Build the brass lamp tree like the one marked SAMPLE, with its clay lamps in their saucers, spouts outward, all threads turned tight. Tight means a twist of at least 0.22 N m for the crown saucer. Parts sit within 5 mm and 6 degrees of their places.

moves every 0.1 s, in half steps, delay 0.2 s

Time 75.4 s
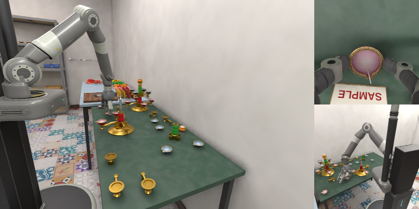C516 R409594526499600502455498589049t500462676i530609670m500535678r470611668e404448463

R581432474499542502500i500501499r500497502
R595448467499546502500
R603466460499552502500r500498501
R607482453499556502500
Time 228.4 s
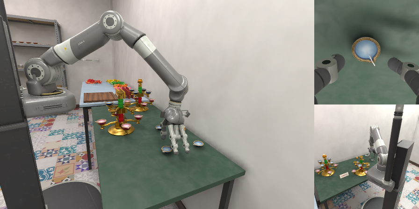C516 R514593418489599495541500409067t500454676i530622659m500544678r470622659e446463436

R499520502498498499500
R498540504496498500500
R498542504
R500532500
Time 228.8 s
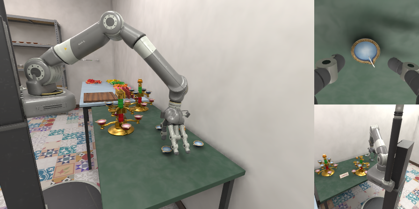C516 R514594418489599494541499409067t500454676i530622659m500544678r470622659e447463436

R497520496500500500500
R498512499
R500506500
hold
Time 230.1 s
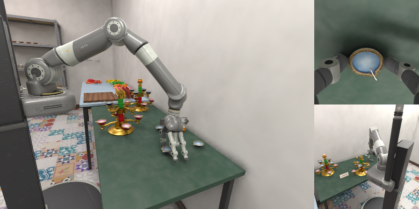C516 R514603418489599492542498409054t500459675i530619662m500537678r470624657e449468437

Rt500503500i500503497m500494499r500498502
Rt500506499i500499501m500490498r500493506
Ri500494505m500489498r500493506
R500490500t500507499i500493506m500489498r500492506
R499472502i500492506r500492506
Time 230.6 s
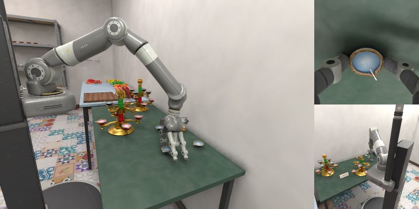C516 R514603418489599492542498409051t500461676i530619662m500536678r470621660e449468437

R483458507t500508499i500494505r500492506
R455454518i500495503r500492505
R429452529500498500500r500492505
R412446536501496498500i500498501r500492505
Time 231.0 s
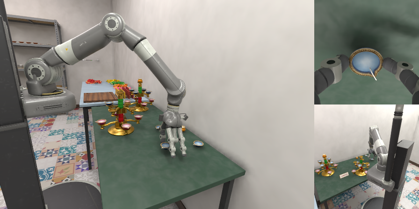C516 R511596419489599492542498409051t500461676i530611668m500535678r470612667e447464437

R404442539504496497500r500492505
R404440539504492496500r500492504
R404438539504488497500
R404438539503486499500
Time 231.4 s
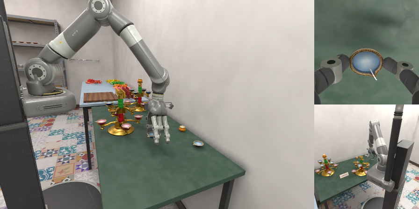C516 R492584427492600494544498410050t500461676i530603673m500535678r470602673e433446441

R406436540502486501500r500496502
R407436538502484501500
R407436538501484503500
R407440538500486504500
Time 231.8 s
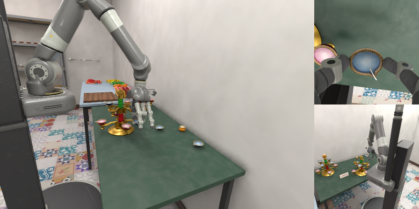C516 R472571435495600495554498416050t500461676i530603673m500535678r470597675e411430441

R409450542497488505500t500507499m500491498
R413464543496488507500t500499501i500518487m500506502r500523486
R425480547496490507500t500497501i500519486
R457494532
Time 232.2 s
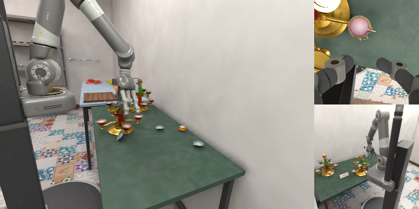C516 R451559444495600494562498422032t500469675i530603673m500524676r470595676e388421438

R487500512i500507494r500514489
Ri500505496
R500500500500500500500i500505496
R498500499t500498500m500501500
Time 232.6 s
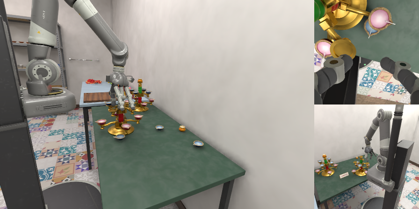C516 R443557449493599492565498424043t500466676i530619662m500532678r470620661e380419436

R503500486497512501500t500490500i500504496m500510500
R511500465496532504500t500486500m500514500
R515502447494552508500
R516508437494568512500
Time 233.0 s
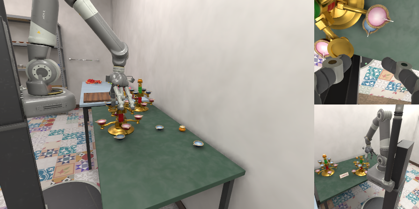C516 R443557447492599491559498420052t500461676i530623658m500537678r470624657e380419436

R514520437493578514500
R506534447494578517500
R500544460495578518500
R497550470498580517500
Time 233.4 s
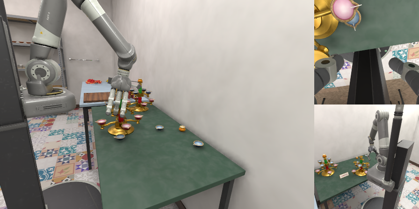C516 R446560434478597495511497401070t500452676i530624657m500546678r470624657e390422438

R496554478504580515500
R493558483505580516500
R494558486508582515500
R494560490510582512500
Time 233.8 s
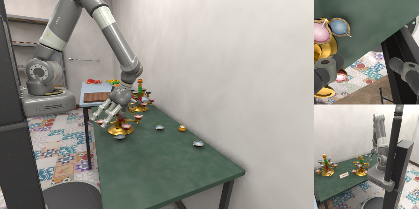C516 R445572428467593513452495413071t500452676i530624657m500546678r470624657e408428439

R493560496512580511500
R494562508514580507500e550538449
R495560518515576505500
R495556524514566503500
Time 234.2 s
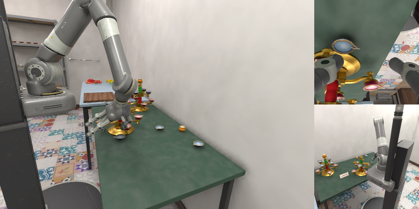C516 R444585428473588540410492457071t500452676i530624657m500546678r470624657e423437433

R494546526511552501500
R494534521507536499500
R496518516504520497500
hold
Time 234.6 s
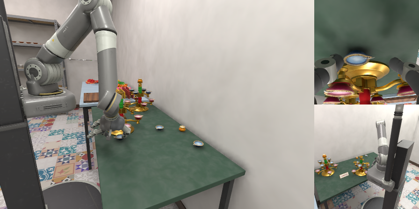C516 R444596433493583556400491501071t500452676i530624657m500546678r470624657e432445423

R499500502500500500500
hold
hold
R504504511
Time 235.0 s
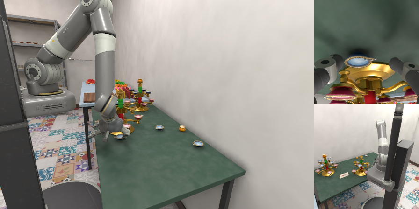C516 R443598434497582557401491507071t500452676i530624657m500546678r470624657e433447422

R510510525
R512516533500500500500
R511516532
R511514528
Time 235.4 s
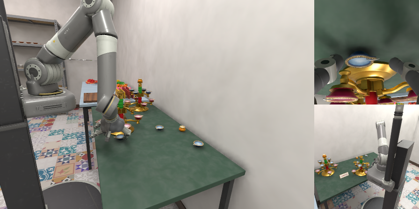C516 R445600438497582557401491506071t500452676i530624657m500546678r470624657e434448423

R510510525
R507508517
R504506511
R504504506
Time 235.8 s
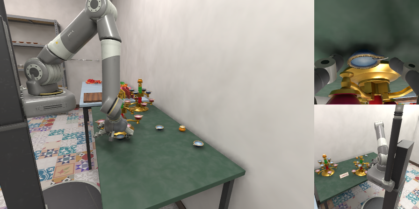C516 R447602444496582557401491506071t500452676i530624657m500546678r470624657e437450426

hold
hold
Rt500502500m500498500
Rt500510500m500490500
Rt500512500m500488500
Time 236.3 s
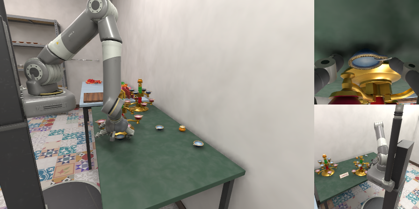C516 R447603445497582557401492506071t500452676i530624657m500546678r470624657e437451427

Rt500512500m500489500
Rt500503500i500499501m500496499r500499501
Rt500505499i500495505m500492498r500495505
Rt500506498i500493506m500489497r500493506
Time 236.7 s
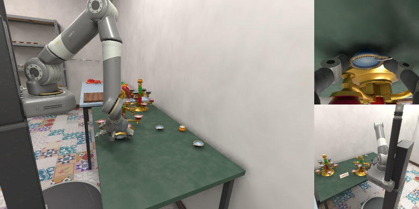C516 R448603445497582557401492506052t500461676i530624657m500537679r470624657e437451427

R499498497i500493506r500492506
R499494493t500507499i500492506m500489498r500492506
R499490484i500492506r500492506
R499490470i500492506r500492505
